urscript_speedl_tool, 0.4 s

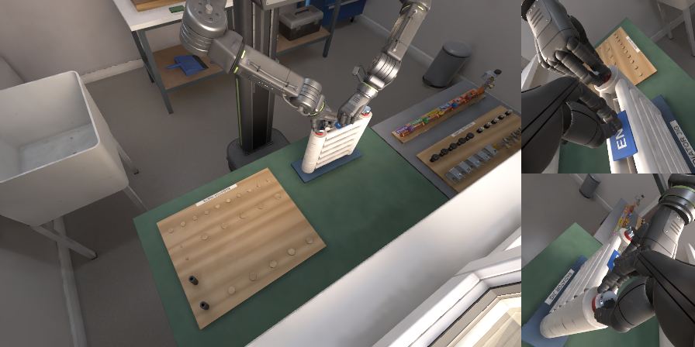R 208 613 583, 0 100 0, 89 0 45, 19, tips 10 24 103, 20 51 104, 7 59 106, -8 34 51, -18 33 46. L 295 627 618, -1 100 -1, 76 1 65, 0, tips 11 -38 102, 19 -37 103, 3 -36 102, -8 -36 47, -18 -35 43. Base. Camera 1642, 2 84 54, 100 -2 0

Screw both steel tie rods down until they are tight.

speedl(in_tool([-0.001, 0.000, 0.000, 0.00, 0.00, 0.00]), a=5) # right
rq_move(245) # right
set_thumb([0.000, 0.000, 0.000]) # right
set_index([0.000, 0.000, 0.000]) # right
set_middle([0.000, 0.000, 0.000]) # right
set_ring([0.000, 0.002, -0.009]) # right
set_little([-0.001, 0.005, -0.008]) # right
speedl(in_tool([-0.001, 0.000, 0.000, 0.00, 0.00, 0.00]), a=5) # left
rq_move(255) # left
set_thumb([0.000, 0.000, 0.000]) # left
set_index([0.000, 0.000, 0.000]) # left
set_middle([0.000, 0.000, 0.000]) # left
set_ring([0.000, 0.000, 0.000]) # left
set_little([0.000, 0.000, 0.000]) # left
set_base([0.000, 0.000, 0.000])
